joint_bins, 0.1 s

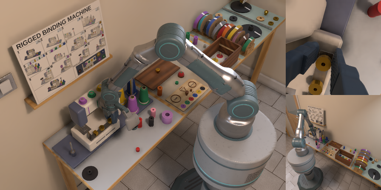R joints -51 44 101 -11 34 -48, 407 416 104, 9 -6 -99, -95 -30 -7, 27. Torso joints 188. Base. Camera -488 799 1341, 58 -35 -74, -52 -85 0

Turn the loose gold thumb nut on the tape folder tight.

124 130 122 129 132 131 75 128 128 128 128
